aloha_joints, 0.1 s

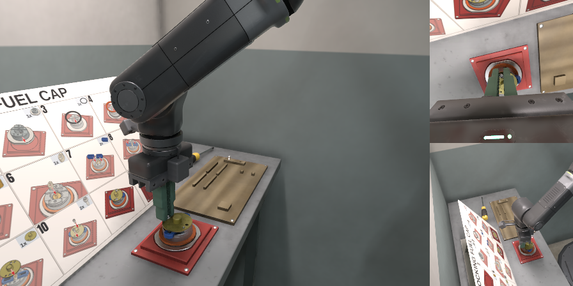R joints -22 50 77 0 52 21, 599 152 50, 0 0 -100, 3 -100 0, 7. Torso joints 469. Base. Camera 295 455 344, 51 -78 -35, -83 -56 2
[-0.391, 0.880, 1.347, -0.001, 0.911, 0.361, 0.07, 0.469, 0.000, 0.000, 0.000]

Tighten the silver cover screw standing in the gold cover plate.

[-0.387, 0.878, 1.350, -0.002, 0.911, 0.847, 0.20, 0.469, 0.000, 0.000, 0.000]
